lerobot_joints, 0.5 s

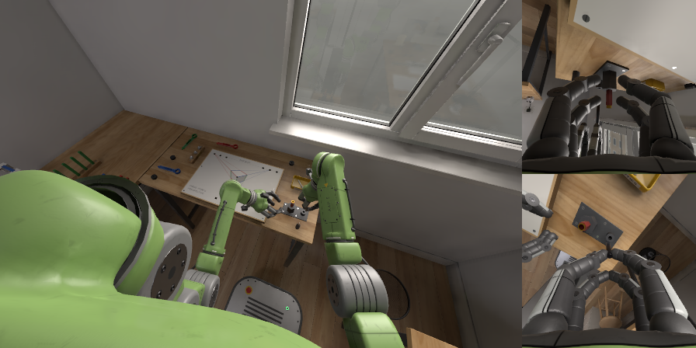R joints -22 -14 76 43 131 133 -153, 484 -38 142, 1 0 -100, 58 -82 1, 1, tips 18 -7 146, 18 10 147, -18 4 145, -18 -5 145. L joints 9 -22 25 98 72 -100 -126, 459 93 75, 36 -61 -71, 86 51 0, 24, tips 18 20 147, 18 -20 147, -18 -20 147, -18 20 147. Torso joints 768. Base. Camera 101 27 805, 55 21 -81, 36 -93 0
{"right_j1.pos": -21.7, "right_j2.pos": -13.6, "right_j3.pos": 76.5, "right_j4.pos": 42.9, "right_j5.pos": 130.7, "right_j6.pos": 133.0, "right_j7.pos": -152.8, "right_grip.pos": 1, "right_thumb_x.pos": 18.0, "right_thumb_y.pos": -7.4, "right_thumb_z.pos": 145.8, "right_index_x.pos": 18.4, "right_index_y.pos": 9.7, "right_index_z.pos": 146.9, "right_middle_x.pos": -18.4, "right_middle_y.pos": 3.8, "right_middle_z.pos": 145.5, "right_ring_x.pos": -18.4, "right_ring_y.pos": -5.2, "right_ring_z.pos": 145.0, "left_j1.pos": 9.4, "left_j2.pos": -21.7, "left_j3.pos": 24.9, "left_j4.pos": 97.6, "left_j5.pos": 72.1, "left_j6.pos": -99.8, "left_j7.pos": -126.4, "left_grip.pos": 19, "left_thumb_x.pos": 18.4, "left_thumb_y.pos": 19.9, "left_thumb_z.pos": 146.8, "left_index_x.pos": 18.4, "left_index_y.pos": -19.8, "left_index_z.pos": 146.7, "left_middle_x.pos": -18.4, "left_middle_y.pos": -19.6, "left_middle_z.pos": 146.9, "left_ring_x.pos": -18.4, "left_ring_y.pos": 19.8, "left_ring_z.pos": 146.7, "t1.pos": 767.6, "forward.pos": 0.0, "left.pos": 0.0, "turn_left.pos": 0.0}

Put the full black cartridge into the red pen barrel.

{"right_j1.pos": -28.1, "right_j2.pos": -6.1, "right_j3.pos": 75.0, "right_j4.pos": 38.5, "right_j5.pos": 128.2, "right_j6.pos": 136.6, "right_j7.pos": -148.9, "right_grip.pos": 0, "right_thumb_x.pos": 18.6, "right_thumb_y.pos": 22.6, "right_thumb_z.pos": 126.3, "right_index_x.pos": 17.4, "right_index_y.pos": -35.3, "right_index_z.pos": 111.9, "right_middle_x.pos": -18.4, "right_middle_y.pos": -36.4, "right_middle_z.pos": 112.4, "right_ring_x.pos": -18.4, "right_ring_y.pos": 33.6, "right_ring_z.pos": 113.3, "left_j1.pos": 9.3, "left_j2.pos": -21.7, "left_j3.pos": 24.9, "left_j4.pos": 97.6, "left_j5.pos": 72.0, "left_j6.pos": -99.7, "left_j7.pos": -126.4, "left_grip.pos": 19, "left_thumb_x.pos": 18.4, "left_thumb_y.pos": 19.5, "left_thumb_z.pos": 147.0, "left_index_x.pos": 18.4, "left_index_y.pos": -19.4, "left_index_z.pos": 147.1, "left_middle_x.pos": -18.4, "left_middle_y.pos": -19.8, "left_middle_z.pos": 146.8, "left_ring_x.pos": -18.4, "left_ring_y.pos": 19.2, "left_ring_z.pos": 146.8, "t1.pos": 767.6, "forward.pos": 0.0, "left.pos": -0.1, "turn_left.pos": 0.0}
